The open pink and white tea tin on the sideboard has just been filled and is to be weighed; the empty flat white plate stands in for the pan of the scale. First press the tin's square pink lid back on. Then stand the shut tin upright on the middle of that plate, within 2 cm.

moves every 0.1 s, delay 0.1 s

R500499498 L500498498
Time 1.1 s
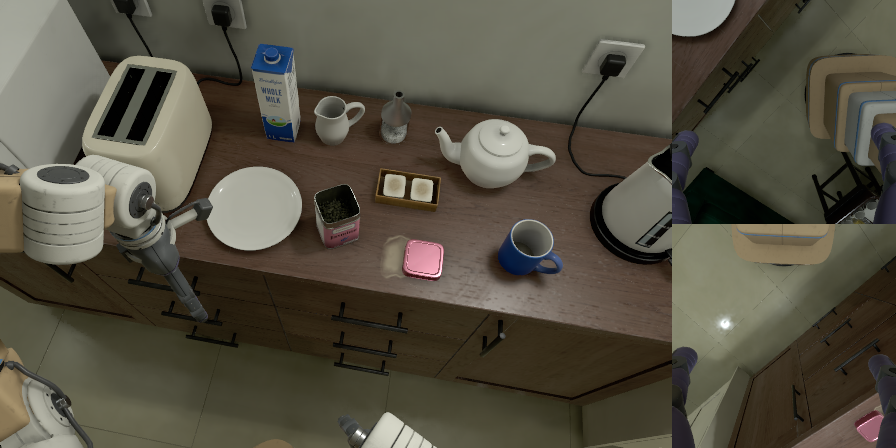C563 R511678253500600500443500582126t500426646i500574647e504600191 L439677319500600500557500418126t500575646i500426647e385600304

L500499499
L499499501499499498500
L499499503498498495500
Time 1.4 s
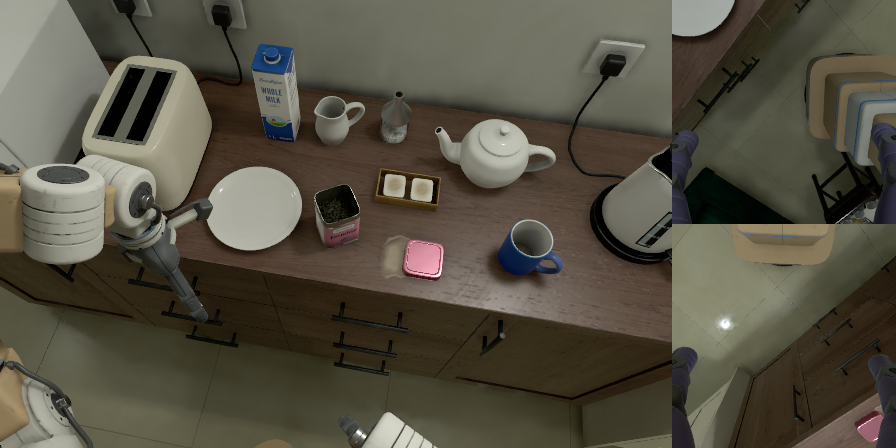C563 R511678253500600500443500582126t500426646i500574647e504600191 L439677319500600500557500418126t500575646i500426647e384601304

L499500506497496492500
L499501509495495489500e478519509
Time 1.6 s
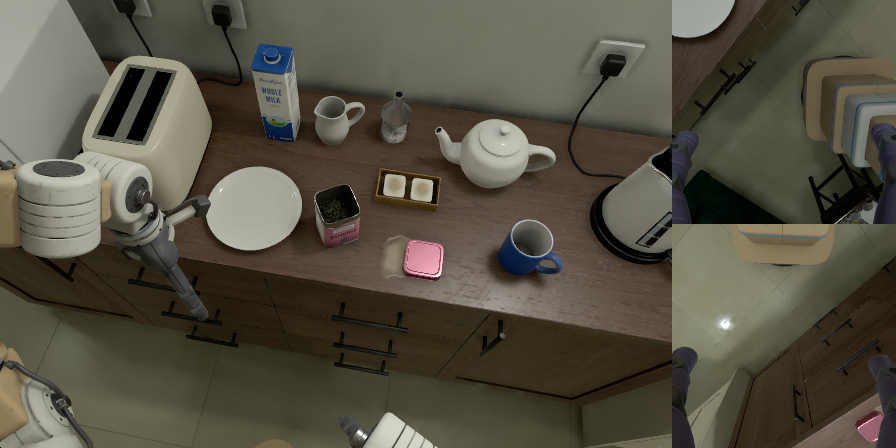C563 R511678253500600500443500582126t500426646i500574647e504600191 L439677320505600498558495419126t500575646i500426647e381604306

L500503511493495486500e474526511
L502506513492495483500e472534514
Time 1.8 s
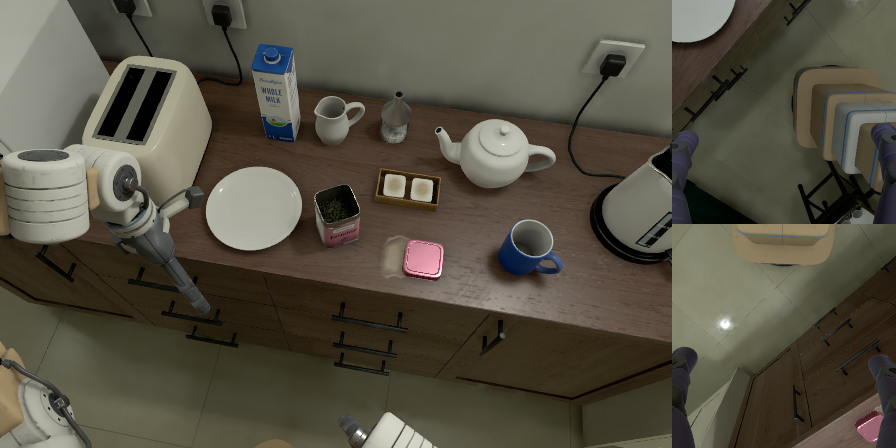C563 R511678253500600500443500582126t500426646i500574647e504600191 L439678323514599493561486422126t500575646i500426647e375609308

L505510512491495482500e474540516
L510514510489496481500
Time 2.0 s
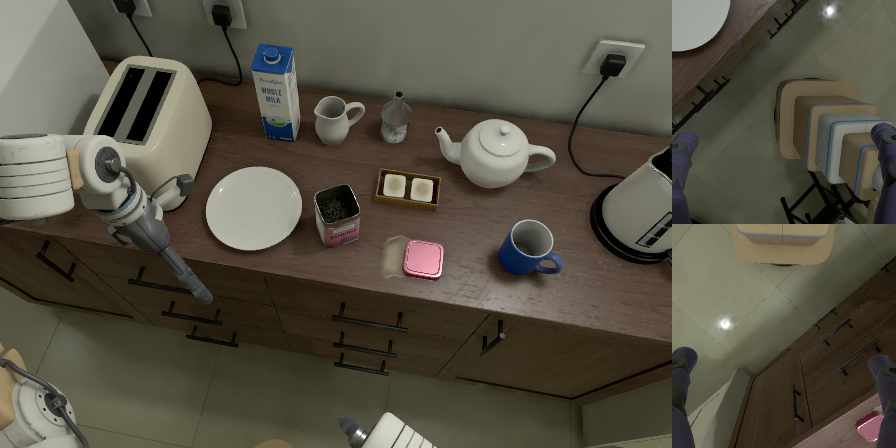C563 R511678253500600500443500582126t500426646i500574647e504600191 L440679326528595488561473425126t500575646i500426647e368618311

L517518507488499481500
L526521503488501481500e495558524
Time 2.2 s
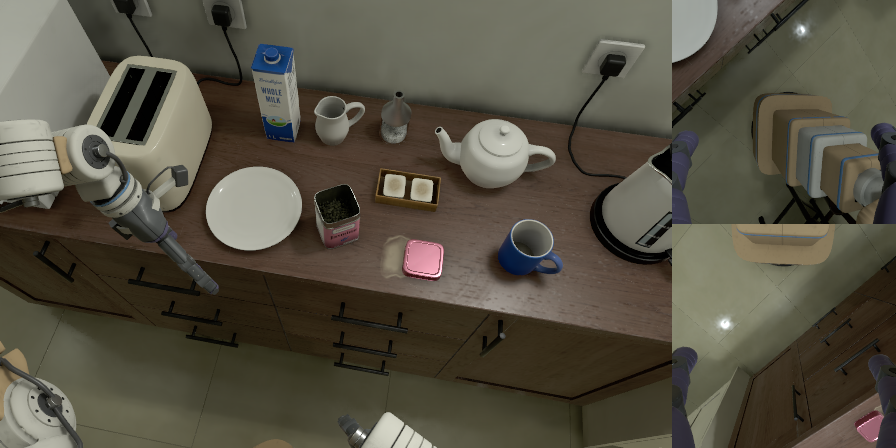C563 R511678253500600500443500582126t500426646i500574647e504600191 L443683328541589480557457430126t500575646i500426647e365629316

L536523497488504481500e506562526
L545522489489507482500e519561526
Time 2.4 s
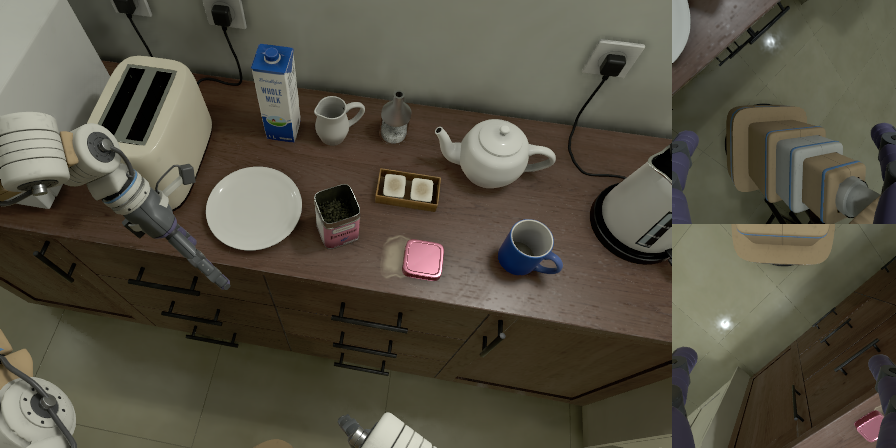C563 R511678253500600500443500582126t500426646i500574647e504600191 L450688328553580471549443434126t500575646i500426647e366643321

L554520482491510484500e532556525
L559515480495512487500e544544523
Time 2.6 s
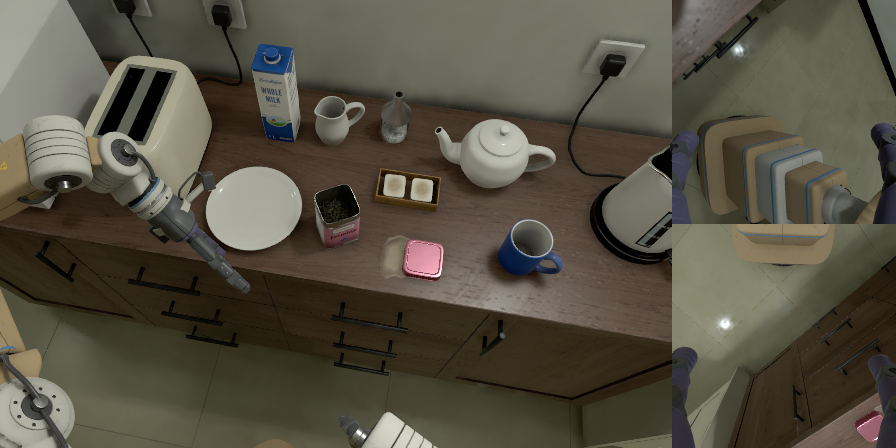C563 R511678253500600500443500582126t500426646i500574647e504600190 L460693326561569461537432436126t500575646i500426647e372655327

L561510481500511490500e551531520
R499499498 L559505484505510492500e554518517
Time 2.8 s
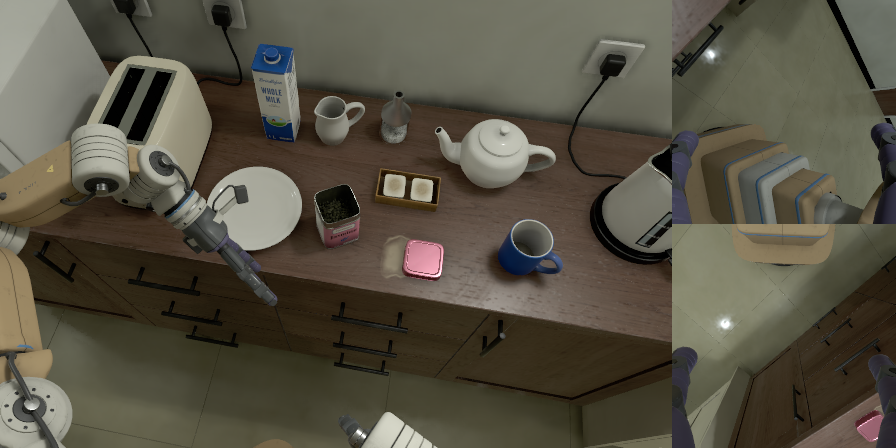C563 R511678253500600500443500582126t500426646i500574647e504600190 L474696321563562453524427436126t500575646i500426647e384662332

L555502486509509495500e553507511
L552500486513509497500e553495508
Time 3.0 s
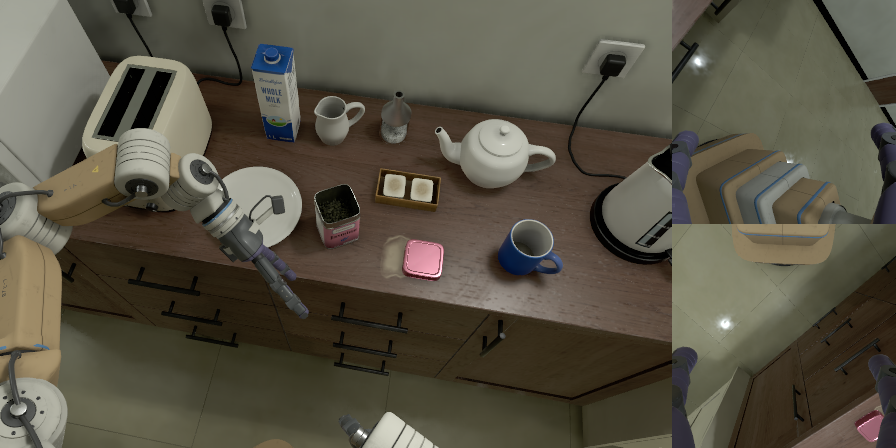C563 R511678253500600500443500582126t500426646i500574647e504600190 L487697318562561451515429431126t500575646i500426647e396664334

L546497487516509498500e551487505
L541494488517509499500e548481501
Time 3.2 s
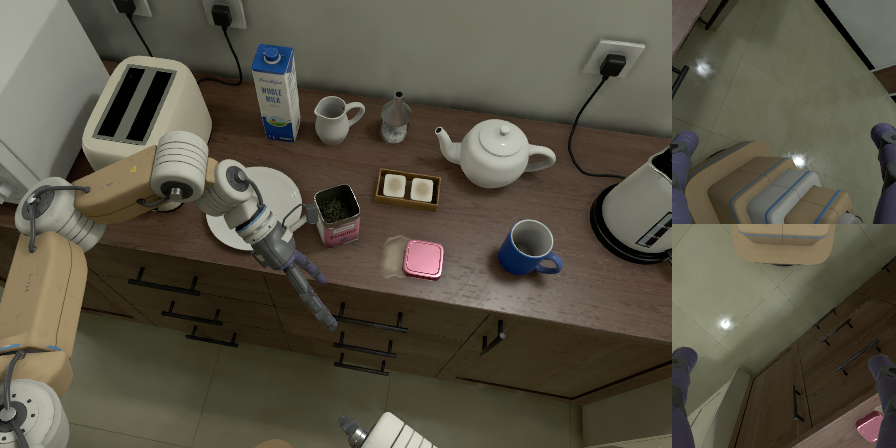C563 R511678253500600500443500582126t500426646i500574647e504600190 L498697316559565453509436423126t500575646i500426647e407661336

L535493491517507500500e542477498
L529492494517506500500e537478497
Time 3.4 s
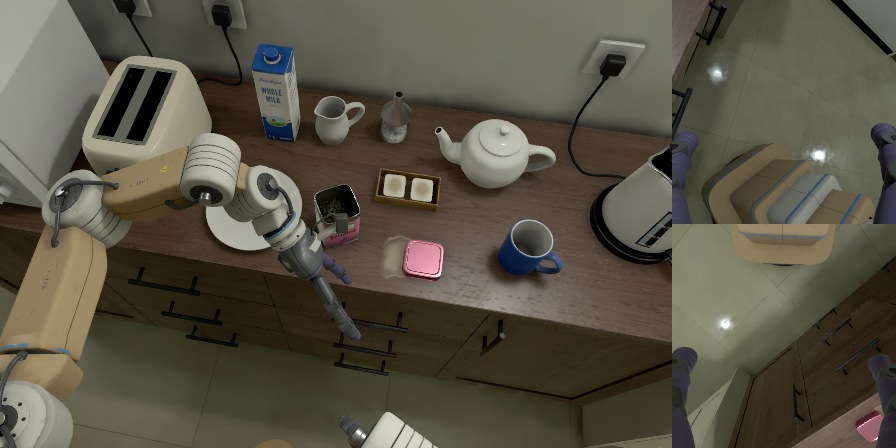C563 R511678253500600500443500582126t500426646i500574647e503600191 L506697314556571457503447416126t500575646i500426647e417656335

L522491496516505499500e527481494
L517492498513503500500e521482495
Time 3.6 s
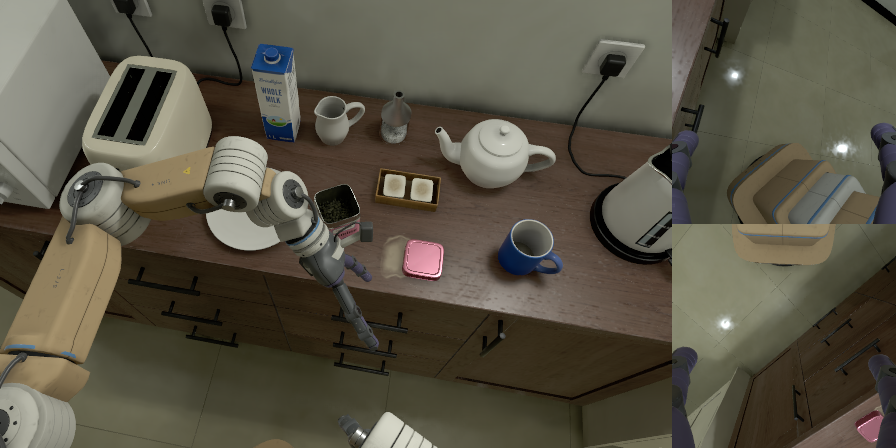C563 R511678253500600500443500582126t500426646i500574647e503600191 L512695313555575464499457410126t500575646i500426647e422652334

L513492499510502500500e517486495
L507494499507501500500e512491495
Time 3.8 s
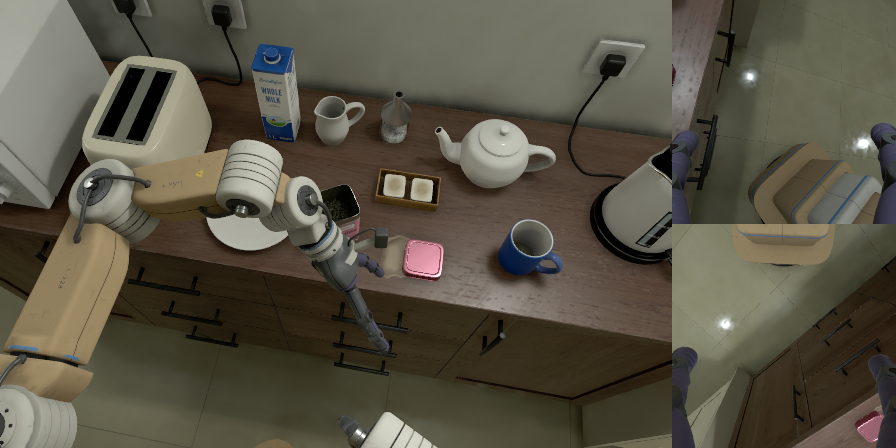C563 R510678253500600500443500582126t500426646i500574647e503600191 L516694313554579470497467406126t500575646i500426647e426649333

Le505496498
L500498498
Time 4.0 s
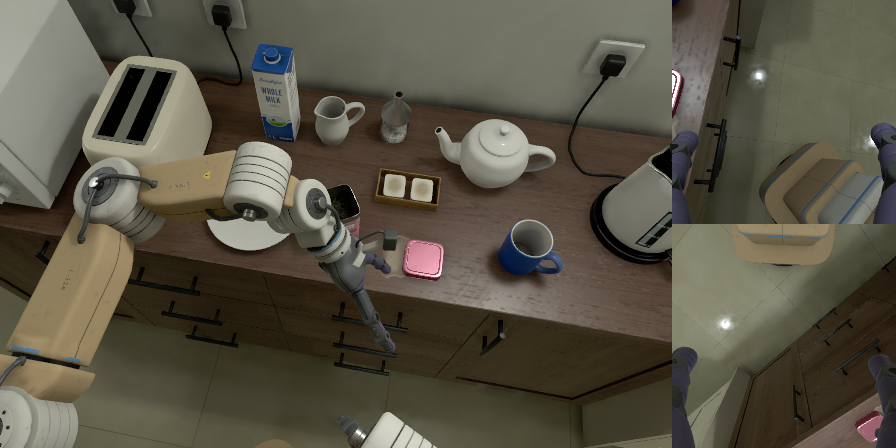C563 R511678253500600500443500582126t500426646i500574647e503600191 L517693313553580472496470405126t500575646i500426647e427648332

hold
hold
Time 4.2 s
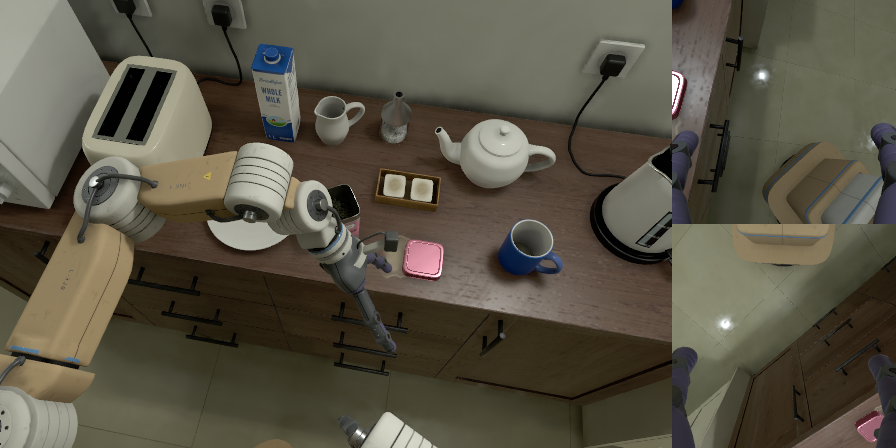C563 R511678253500600500443500582126t500426646i500574647e503600191 L517693313554580472496470405126t500575646i500426647e427648332

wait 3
L499498497
L499497496
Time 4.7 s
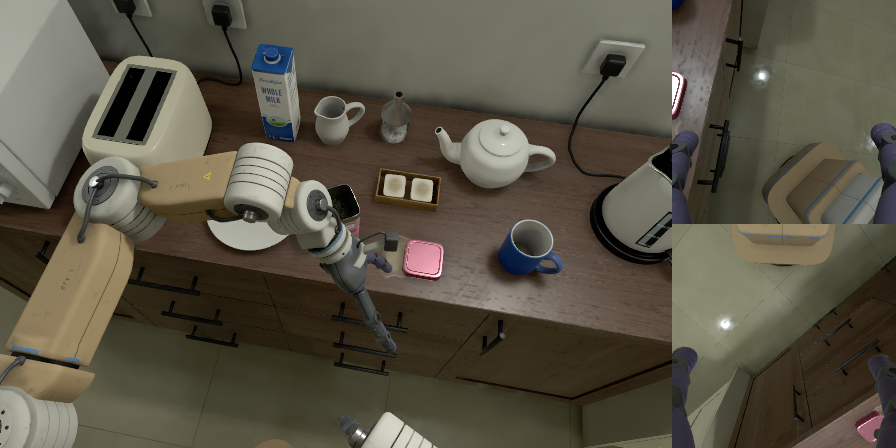C563 R511678253500600500443500582126t500426646i500574647e503600191 L517693313554580472496470405126t500575646i500426647e427648332

hold
hold
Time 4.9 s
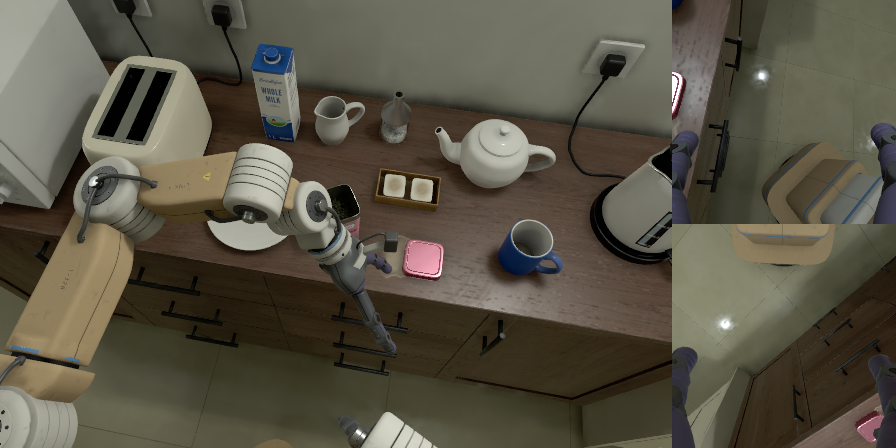C563 R510678253500600500443500582126t500426646i500574647e503600191 L517693313554580472496470405126t500575646i500426647e427648332

hold
L505504507504501499500t500489500i500511500e503497499
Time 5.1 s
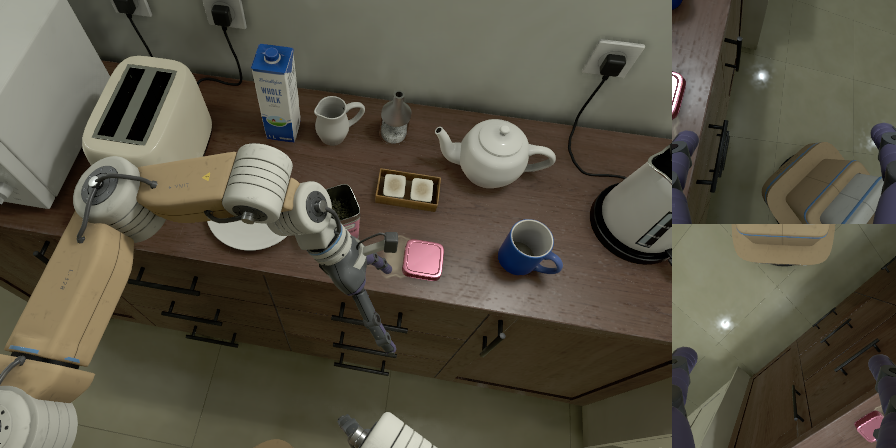C563 R511678253500600500443500582126t500426646i500574647e503600191 L517693313554580472496470405126t500575646i500426647e427648332

L511511517509502498500t500488500i500512500e506496498
L516516525513503496500t500489500i500511500e508497497
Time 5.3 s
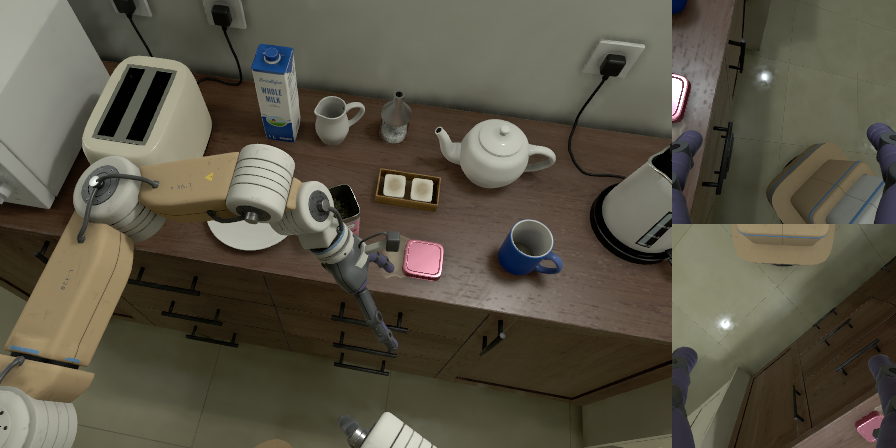C563 R510678253500600500443500582126t500426646i500574647e503600191 L519695316554580476494475403114t500565647i500435647e428646332

L519519530515503496500t500493499i500509499e510499497
L520520530514503496500t500494500i500504500e512489494
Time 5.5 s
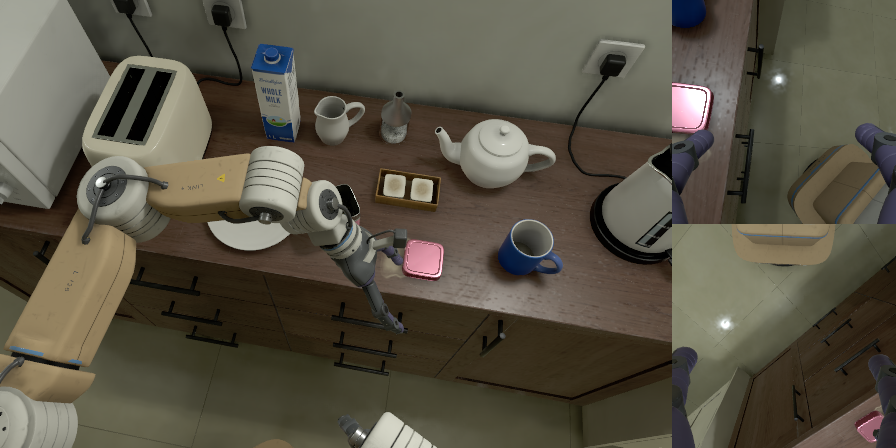C563 R511678253500600500443500582126t500426646i500574647e503600191 L523700323556581483491486401104t500561646i500440647e430646331

L520520531512503495500i500504500e512480492
L521521534509503495500t500498501i500512501e516483490
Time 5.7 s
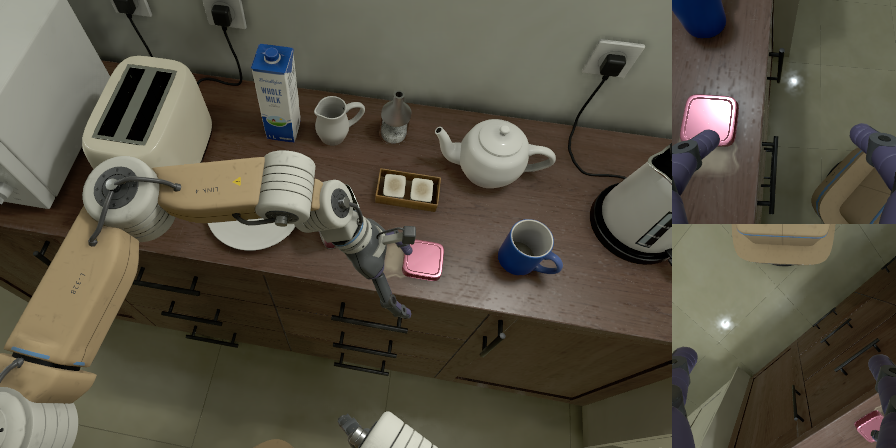C563 R511678253500600500443500582126t500426646i500574647e503600191 L528705330558581489488494401098t500557646i500443647e433642330

L522523538505503495500t500501500i500502500e526497488
L522524538503504496500t500494500i500511500e532514488
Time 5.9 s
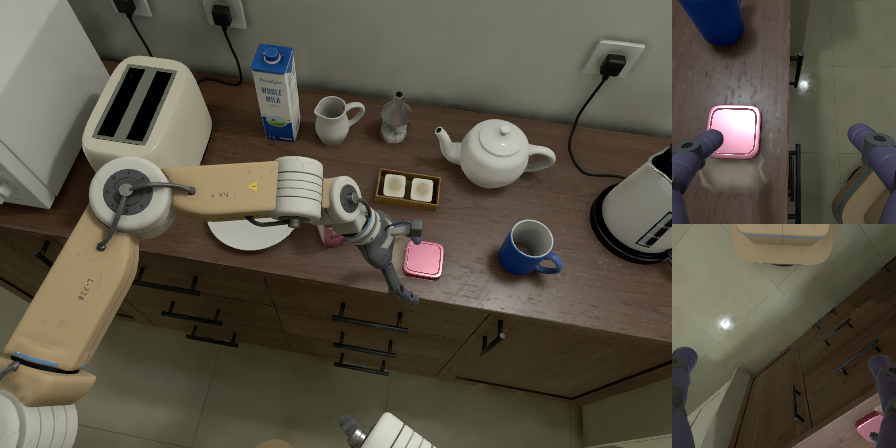C563 R510678253500600500443500582126t500426646i500574647e503600191 L533710339560579490486498401092t500557647i500449647e438640327

L520523534501504496500t500499499i500495499e534527487
L515522525501503496500
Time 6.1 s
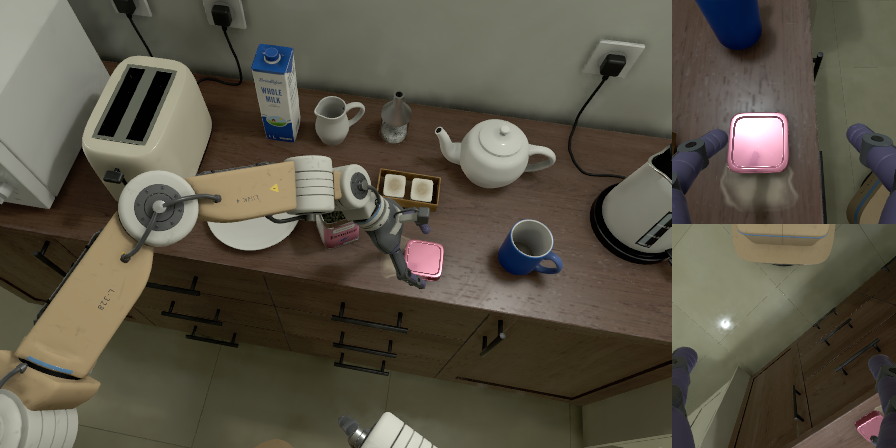C563 R511678253500600500443500582126t500426646i500574647e503600191 L538715347562578488483499402086t500554646i500451647e445645324

L508520512
L502516504i500497500
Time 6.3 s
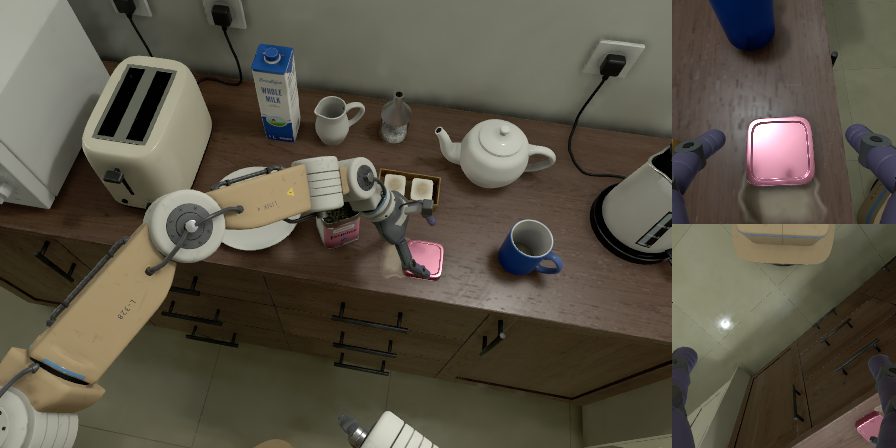C563 R511678253500600500443500582126t500426646i500574647e503600191 L540720350563577488481500402094t500556646i500445646e449651323

L500507499
hold
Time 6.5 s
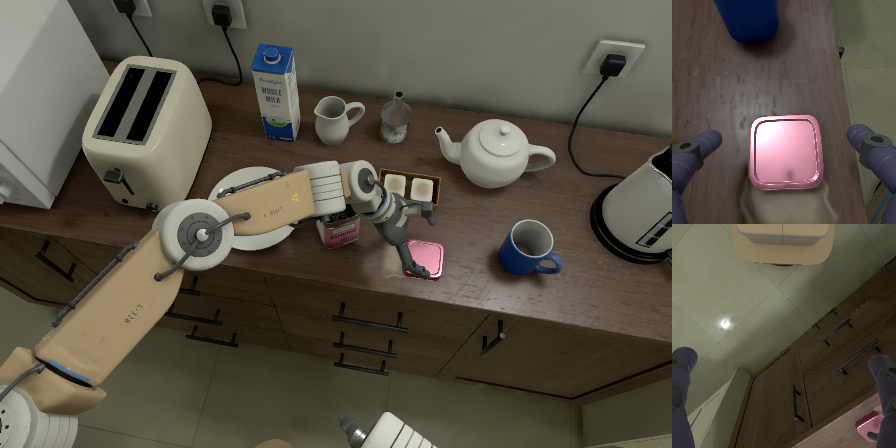C563 R510678253500600500443500582126t500426646i500574647e503600190 L540722350563577488481501402095t500556646i500444647e449653322

L499498498
hold
L499503499
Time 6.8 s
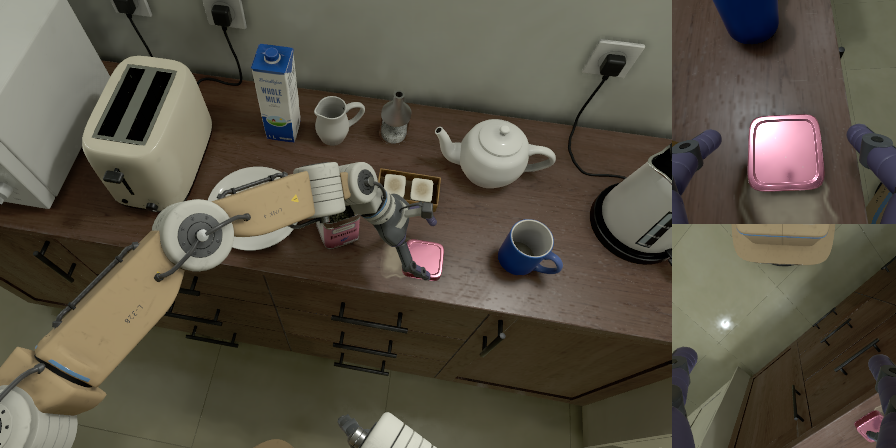C563 R511678253500600500443500582126t500426646i500574647e503600191 L540722350563577488481501402095t500556646i500444647e449653322

L498512499
L497517498
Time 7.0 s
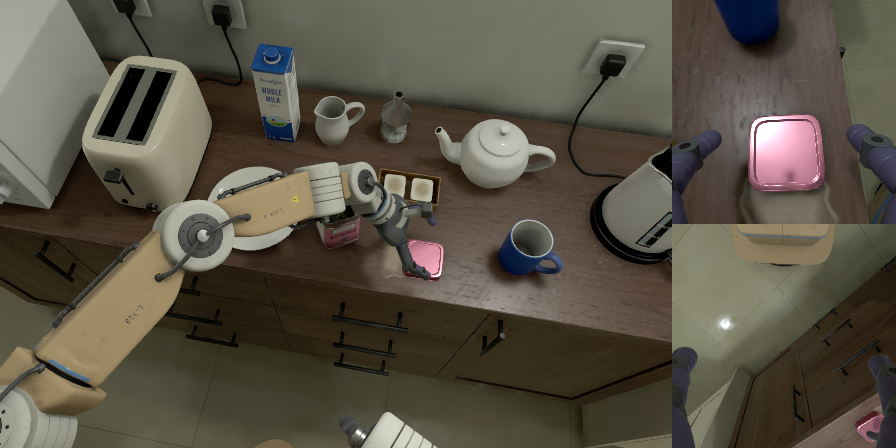C563 R511678253500600500443500582126t500426646i500574647e503600191 L540724351563577489481501402095t500556646i500444647e450655322

L497519498
L498517498500500500500
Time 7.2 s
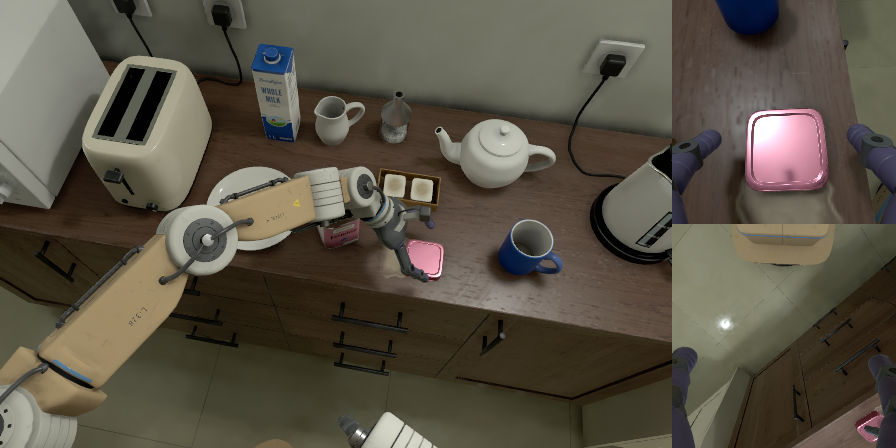C563 R511678253500600500443500582126t500426646i500574647e503600191 L540728351563577488481501402095t500556646i500444647e450658322

L498515498
L498513498t500494500i500505500
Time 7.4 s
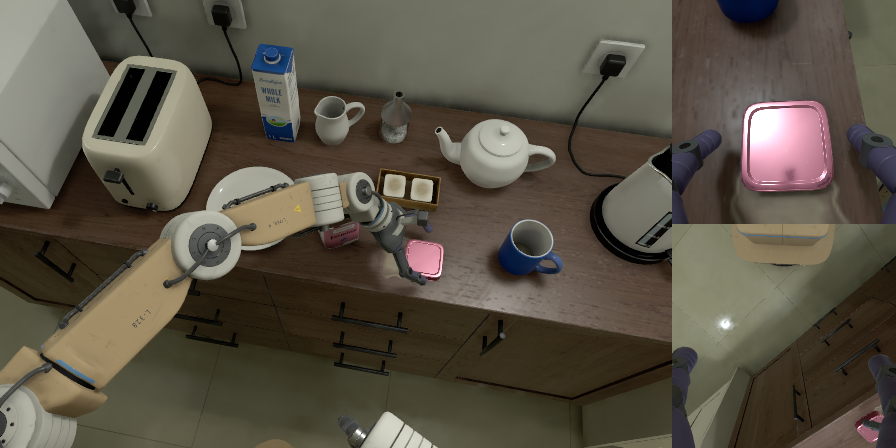C563 R510678253500600500443500582126t500426646i500574647e503600191 L540732351563577488481500402095t500556646i500444647e451661321

L498511498
L499506497i500505500
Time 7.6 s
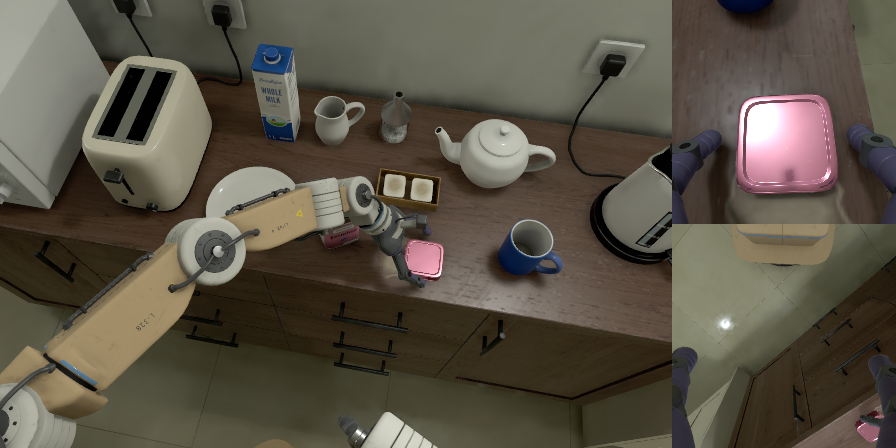C563 R511678253500600500443500582126t500426646i500574647e503600191 L539735351563577488481500402090t500553646i500446647e452664320

L499502497i500504500
hold
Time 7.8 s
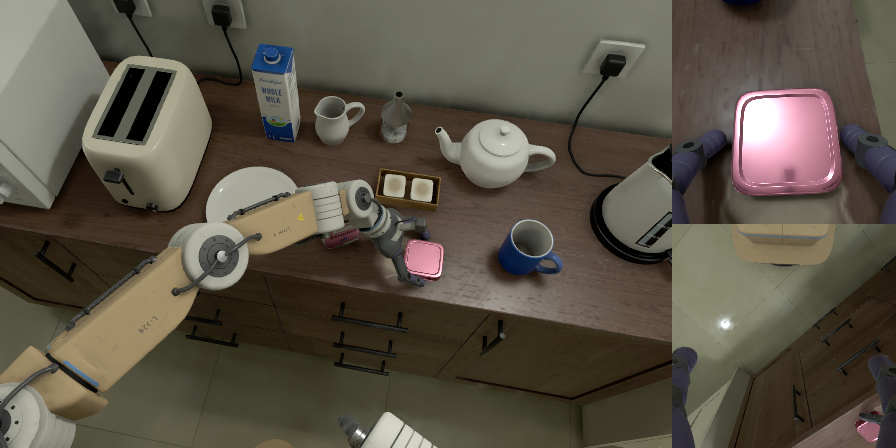C563 R510678253500600500443500582126t500426646i500574647e503600191 L540737351563577488481500402086t500551646i500448646e452664320

Lt500501500i500504500
Lt500495500i500512500
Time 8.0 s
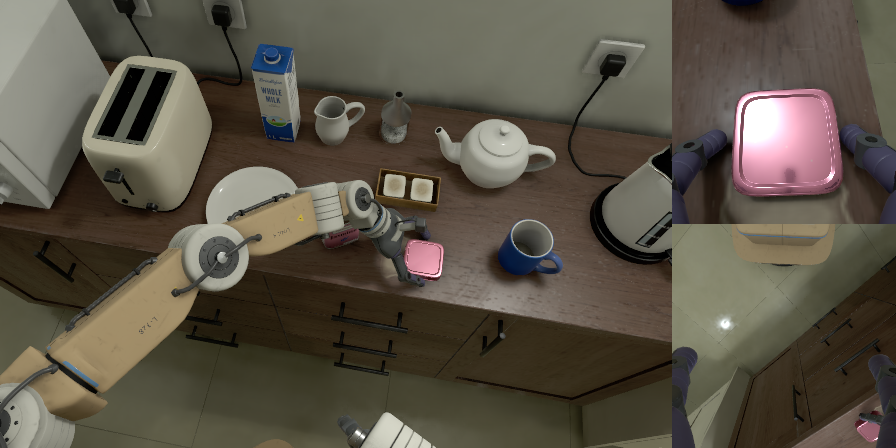C563 R510678253500600500443500582126t500426646i500574647e503600191 L540737351563577488481501402086t500551646i500449646e452664320

Lt500490501i500519500
Lt500488500i500520499
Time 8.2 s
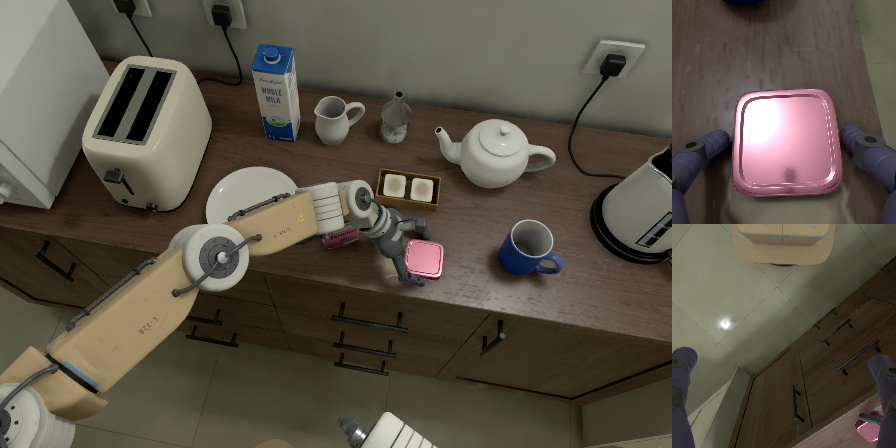C563 R510678253500600500443500582126t500426646i500574647e503600191 L540737351563576488481501402078t500549646i500454646e452664320

Lt500488500i500518499
L498500497t500487499
Li500518498
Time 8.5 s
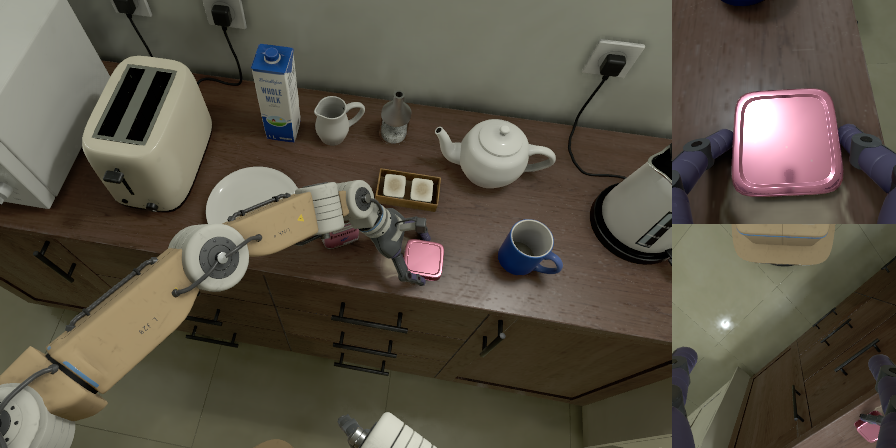C563 R510678253500600500443500582126t500426646i500574647e503600191 L540737351563576488481501402076t500548646i500455646e452664320

hold
L497494498
L495484498500499500500
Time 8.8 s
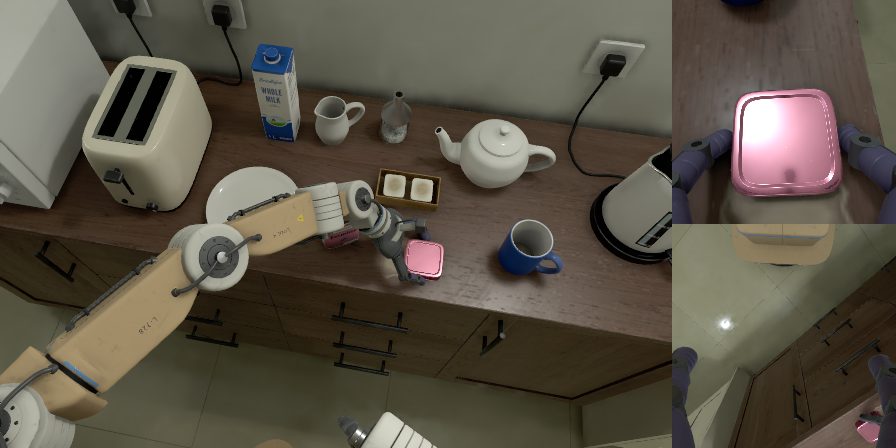C563 R511678253500600500443500582126t500426646i500574647e503600191 L540736351563577488481501402076t500548646i500455646e452664320

L492472501500496500500
L486464503500493500500
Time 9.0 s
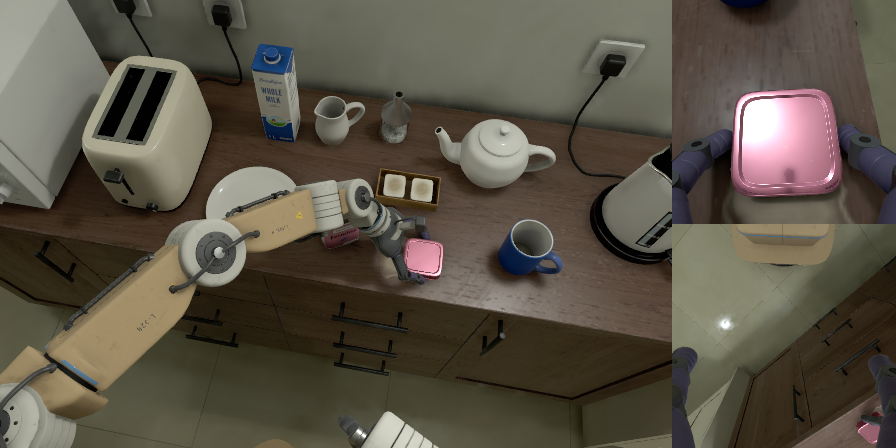C563 R511678253500600499443500582126t500426646i500574647e503600191 L539733351564576489483501402076t500548646i500455646e448658323

L481459505500491500500
L479457506500489500500
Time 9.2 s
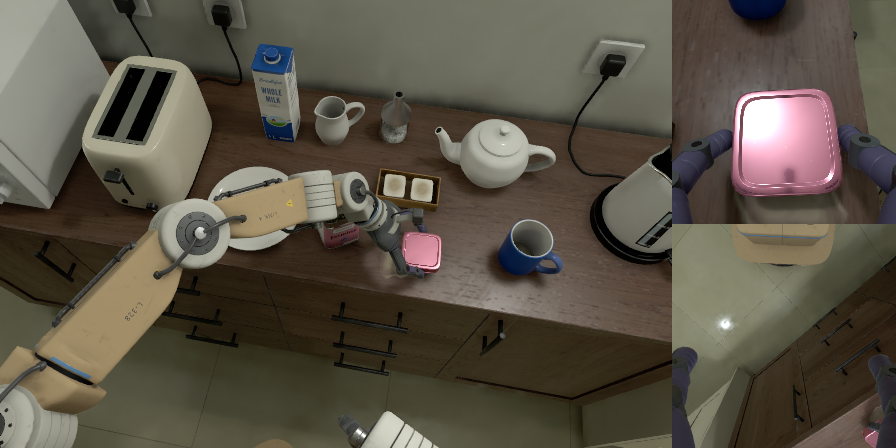C563 R510678253500600500443500582126t500426646i500574647e503600191 L536725352564576493489501401076t500548646i500455646e442650327

L477456508499488501500
L476458508499488501500
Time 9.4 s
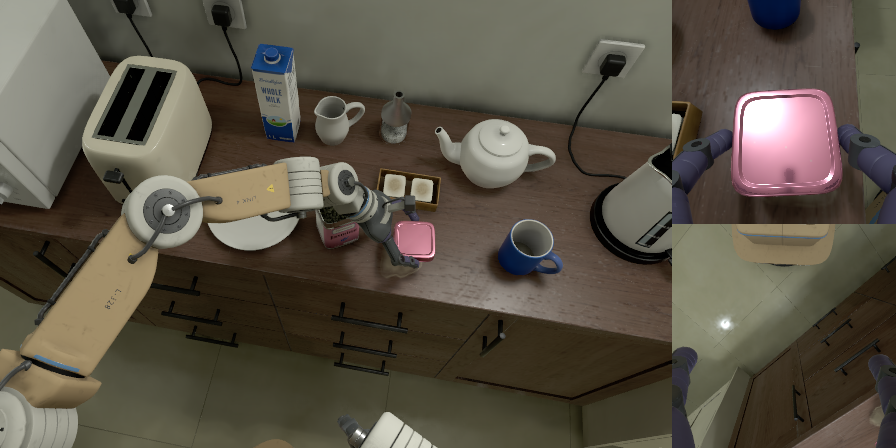C563 R510678253500600500443500582126t500426646i500574647e503600191 L531716355565576499498501400076t500548646i500455646e435642329

L473464510500486500500
L467474513500485500500
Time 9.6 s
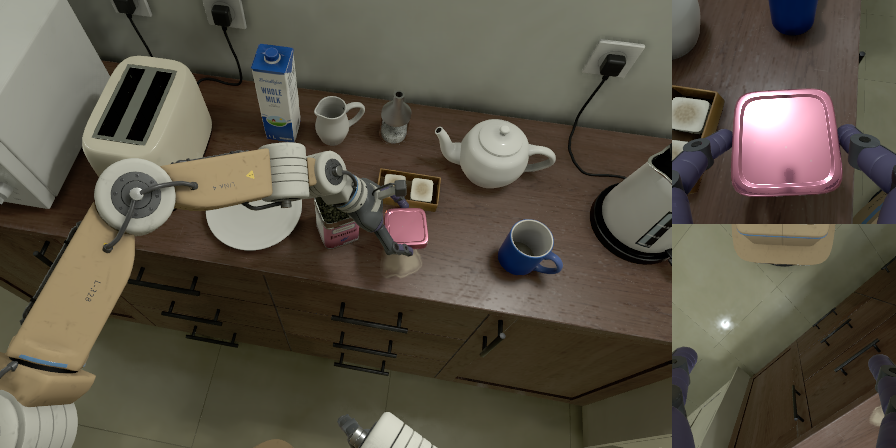C563 R511678253500600500443500582126t500426646i500574647e504600191 L526708357564576505507500400076t500548646i500455646e428637330

L465487514500485501500
L467499513500487501500
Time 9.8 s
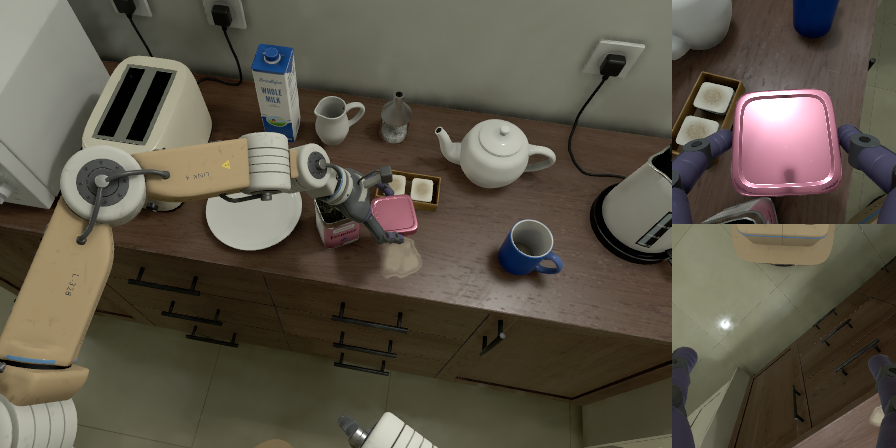C563 R510678253500600500443500582126t500426646i500574647e504600191 L518703360564576512518500402076t500548646i500455646e421635331

L472505511500489501500
L478505508500492500500
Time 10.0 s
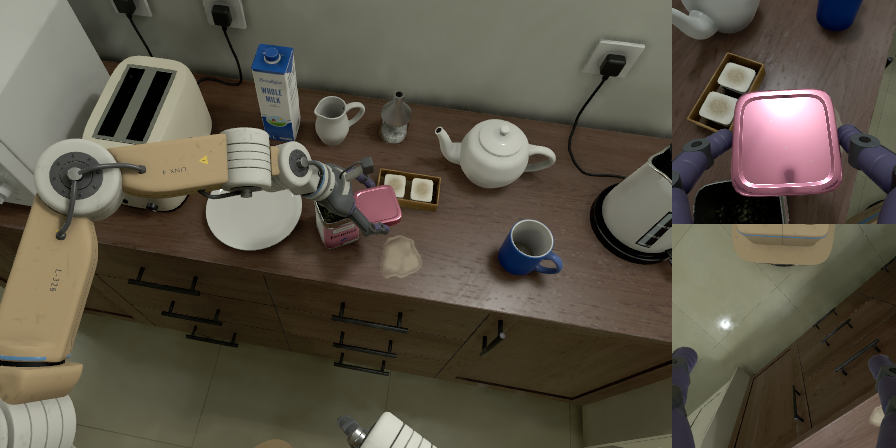C563 R510678253500600500443500582126t500426646i500574647e504600191 L511704363562577518528500404076t500548646i500455646e416635332

L486502504500495500500e490507503
L493500501
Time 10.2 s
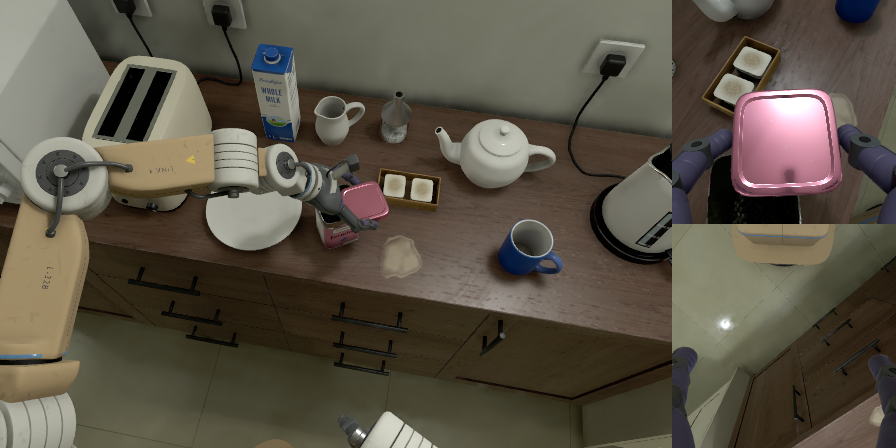C563 R510678253500600500443500582126t500426646i500574647e504600191 L507706366561576521533500406076t500548646i500455646e413636333

hold
hold
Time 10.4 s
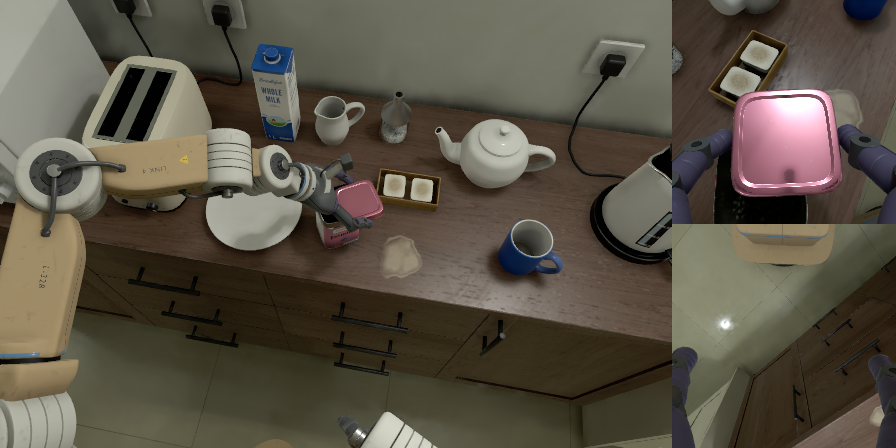C563 R510678253500600500443500582126t500426646i500574647e504600190 L506706366561577522533500406076t500548646i500455646e413637333

L498499506498500507500t500484499i500523497
L495499512496500513500t500474496i500537492
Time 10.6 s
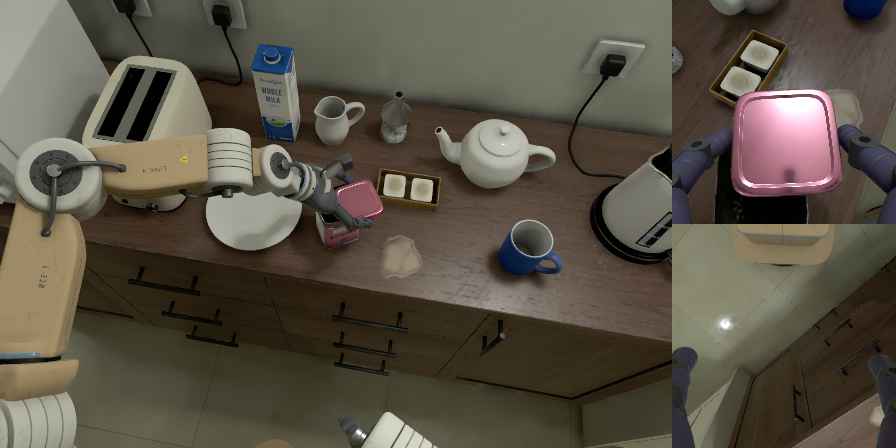C563 R511678253500600500443500582126t500426646i500574647e504600190 L506706366560577521533500406076t500548646i500455646e415636332

L496500511495500516500t500467494i500546487
L496501506495500515500
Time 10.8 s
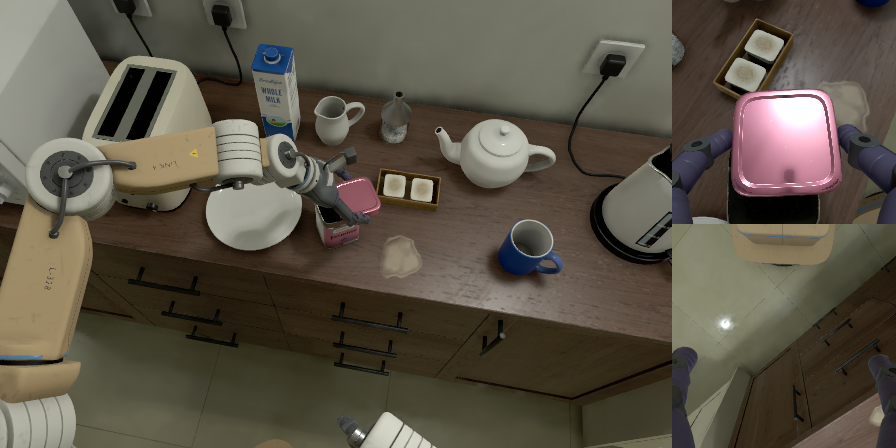C563 R511678253500600500443500582126t500426646i500574647e504600191 L505706369551584518533500406075t500547646i500455646e423634330

L492501499497500509500t500467493i500548486
L486500495
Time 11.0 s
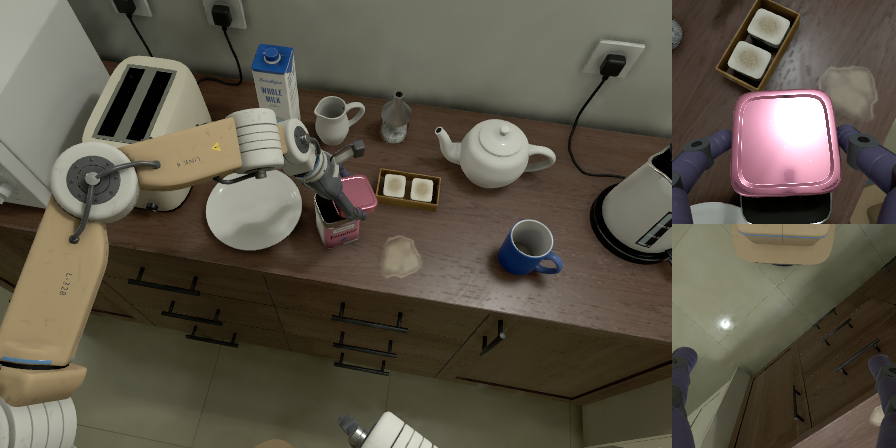C563 R511678253500600500443500582126t500426646i500574647e504600191 L504707370542590515533500406075t500546646i500455646e428633329

L484499494
L487499494
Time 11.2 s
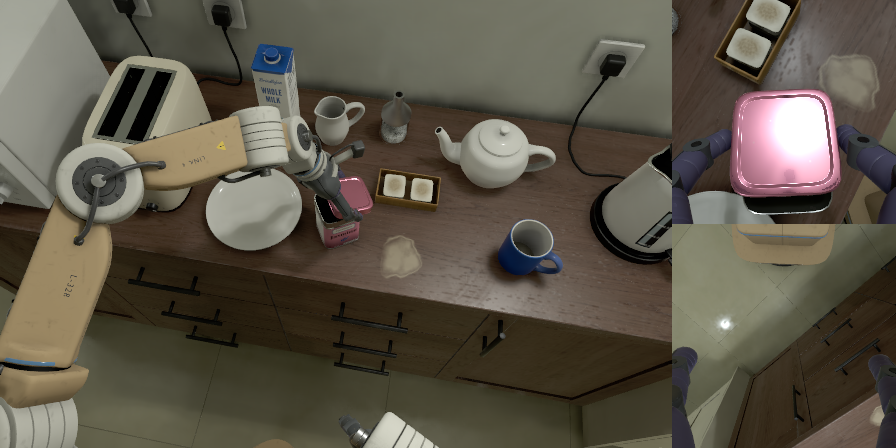C563 R510678253500600500443500582126t500426646i500574647e503600191 L501708370541590515533500406075t500546646i500455646e424632330

L491499495501500498500
L494501496502500495500
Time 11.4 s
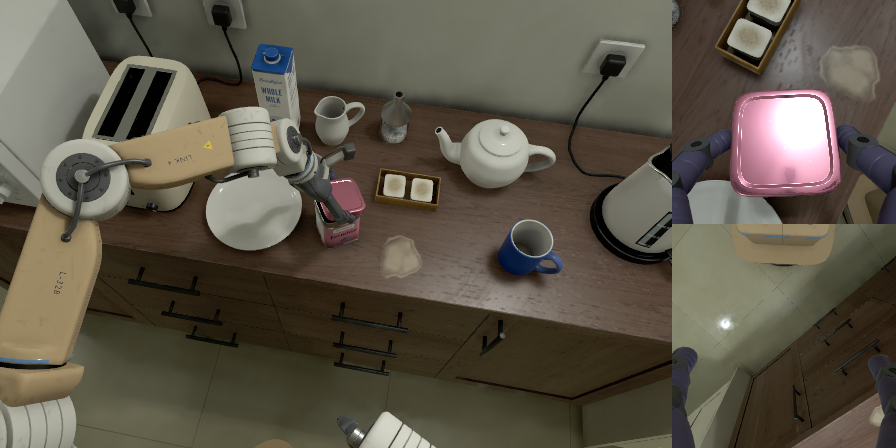C563 R510678253500600500443500582126t500426646i500574647e504600191 L498708368542589515533500406074t500546646i500455646e421632330

L495502497503500491500
L495503497504500488500
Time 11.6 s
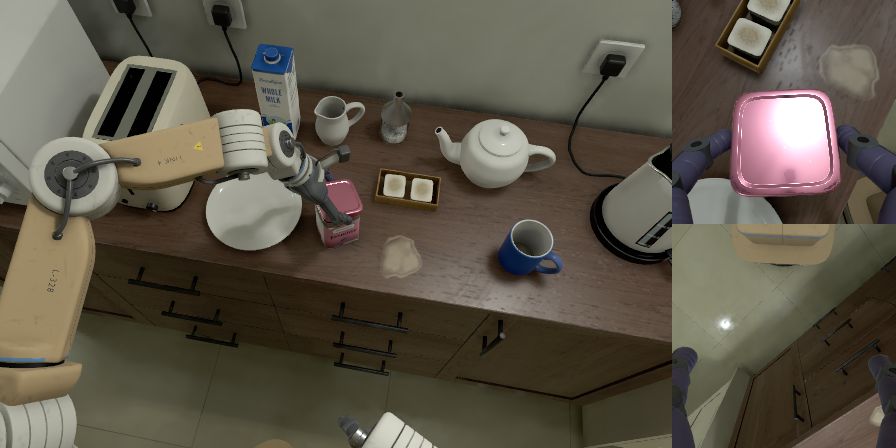C563 R511678253500600500443500582126t500426646i500574647e504600191 L497708368546587516533501406074t500546646i500455646e415634332

L496503497505500487500
L498503497504500489500
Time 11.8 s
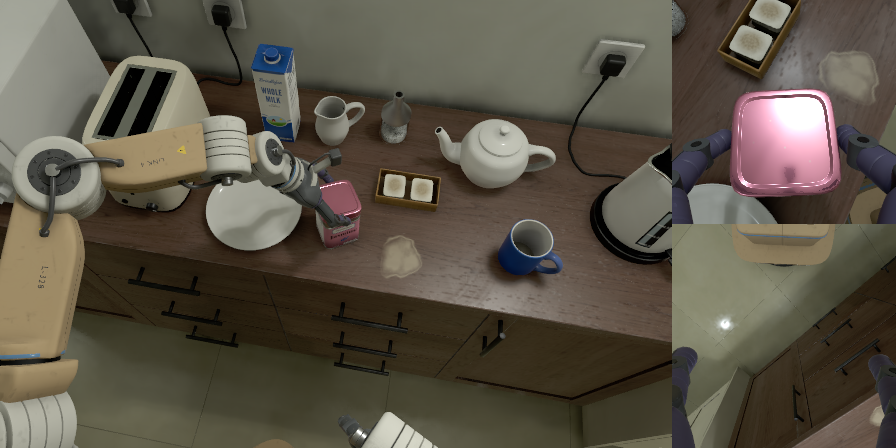C563 R510678253500600500443500582126t500426646i500574647e504600191 L497709368554582519533501406074t500546646i500455646e408638333

L499503498502500493500
L499503498e495510502
